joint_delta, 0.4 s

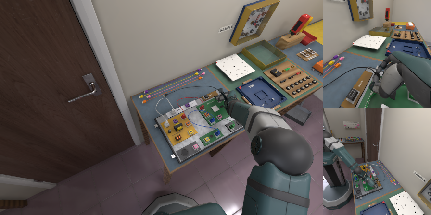R joints -61 60 79 -9 58, 390 673 29, -25 60 -76, 95 31 -6, 3, tips 18 33 106, 18 59 107, 6 44 65. Torso joints 640. Base. Head 77 58. Camera -45 240 743, 12 51 -85, 98 -22 0

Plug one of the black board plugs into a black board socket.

R503500554375508497t500505498i501494497m500501498 B500500500 E499500
